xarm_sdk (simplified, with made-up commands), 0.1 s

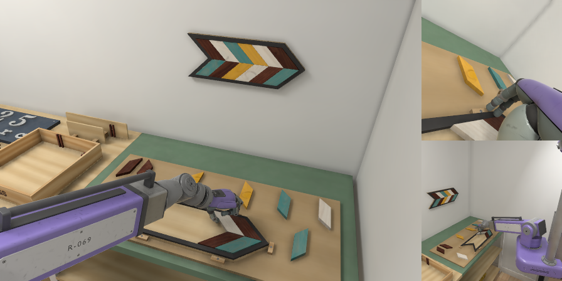R 544 -421 50, 10 -20 -98, 45 -86 22, 50, tips 15 15 122, 24 80 123, 6 80 123, -9 31 78, -18 32 70. Base. Camera -190 -374 775, 85 1 -53, 2 -100 2
arm.set_servo_cartesian([544.1, -420.6, 49.7, 167.4, 0.4, 27.7])
arm.set_gripper_position(460)
arm.move_thumb(14.8, 14.6, 122.2)
arm.move_index(23.8, 79.9, 123.0)
arm.move_middle(6.0, 80.1, 123.0)
arm.move_ring(-8.5, 31.4, 78.3)
arm.move_little(-18.2, 32.0, 69.9)
base.move(0.0, 0.0, 0.0)

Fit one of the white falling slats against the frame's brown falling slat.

arm.set_servo_cartesian([543.0, -416.2, 58.6, 167.4, 0.4, 26.9])
arm.set_gripper_position(452)
arm.move_thumb(14.8, 16.0, 122.2)
arm.move_index(23.8, 80.1, 123.0)
arm.move_middle(6.0, 80.2, 123.0)
arm.move_ring(-9.2, 31.2, 77.7)
arm.move_little(-17.9, 32.0, 70.5)
